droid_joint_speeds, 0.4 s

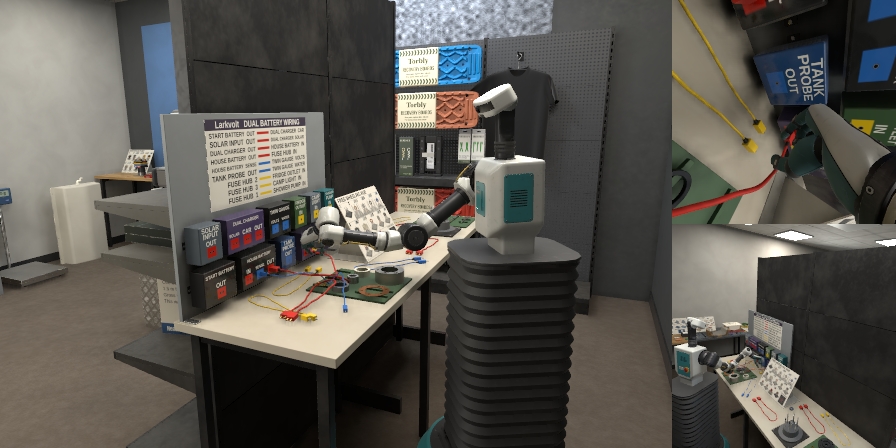R joints 50 -10 54 -54 -82 16, 630 -278 935, -26 -56 -79, 91 -42 0, 17, tips 15 25 125, 15 69 126, 6 43 74, -10 40 66, -22 39 59. Torso joints 335. Base. Camera 627 1579 1453, -4 -98 -21, -100 5 -2

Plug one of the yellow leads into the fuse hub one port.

[-0.10, 0.04, -0.07, 0.00, 0.13, 0.12, 0.83, 0.000, 0.000, 0.000, 0.000, 0.000, 0.000, 0.000, 0.000, 0.000, 0.000, 0.000, 0.000, 0.000, 0.000, 0.000, 0.000, 0.000, 0.000, 0.000]
